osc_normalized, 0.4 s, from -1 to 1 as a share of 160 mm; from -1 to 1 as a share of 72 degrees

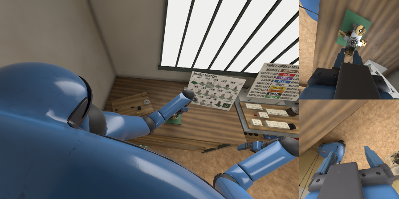R 452 -441 201, 0 0 -100, 0 -100 0, 94. L 537 19 145, 0 0 -100, 81 59 0, 29. Base. Head 30 58. Camera 90 34 921, 46 27 -85, 50 -87 0

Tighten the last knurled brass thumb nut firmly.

[0.000, 0.000, 0.000, 0.000, 0.000, 0.000, -1.00, 0.000, 0.000, 0.000, 0.000, 0.000, 0.000, 1.00, 0.000, 0.000, 0.000, 0.000, 0.000]
